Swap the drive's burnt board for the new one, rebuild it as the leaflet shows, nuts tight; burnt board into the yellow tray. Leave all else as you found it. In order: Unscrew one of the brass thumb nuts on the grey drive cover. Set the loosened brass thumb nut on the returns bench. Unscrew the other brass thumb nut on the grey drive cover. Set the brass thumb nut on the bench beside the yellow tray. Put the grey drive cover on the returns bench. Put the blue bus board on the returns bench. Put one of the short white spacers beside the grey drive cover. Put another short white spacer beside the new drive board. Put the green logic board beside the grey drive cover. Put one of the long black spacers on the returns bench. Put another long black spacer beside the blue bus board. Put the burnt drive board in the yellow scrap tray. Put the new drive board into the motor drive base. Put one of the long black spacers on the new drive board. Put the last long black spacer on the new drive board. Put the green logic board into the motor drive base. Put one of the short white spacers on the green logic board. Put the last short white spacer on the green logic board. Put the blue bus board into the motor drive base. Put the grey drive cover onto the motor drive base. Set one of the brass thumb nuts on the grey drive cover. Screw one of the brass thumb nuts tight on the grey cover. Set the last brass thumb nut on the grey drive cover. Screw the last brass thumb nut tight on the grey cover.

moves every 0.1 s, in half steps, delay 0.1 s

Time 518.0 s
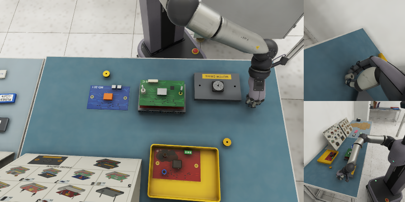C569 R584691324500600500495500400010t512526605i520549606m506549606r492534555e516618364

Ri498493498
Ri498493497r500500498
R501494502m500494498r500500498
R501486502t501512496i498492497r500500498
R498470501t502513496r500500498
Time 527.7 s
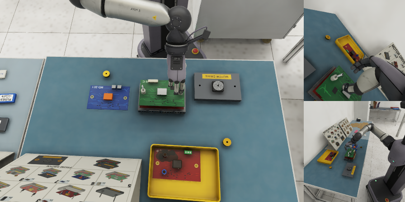C569 R512658327500600499495499400039t513513605i519565606m505565605r492534556e444616382

R373498510
R370500510
R370502510e468616573
R368508510501502502500
R368514510
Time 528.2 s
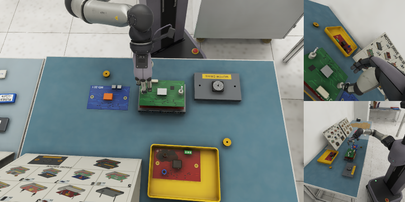C569 R487657329501600499496499400039t513513605i519565606m505565605r492534556e432641396

R369524509
R375538509
R385556508
R397572508e509564567
R419586508e512556562
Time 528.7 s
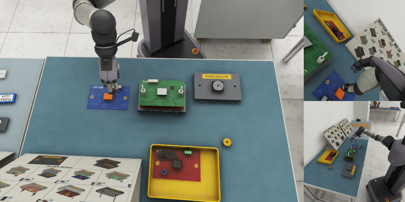C569 R459665330501600500495500400039t513513605i519565606m505565605r492534556e430660413

R443592505e514548555
R466584504
R483568502
R493542501
R500522500
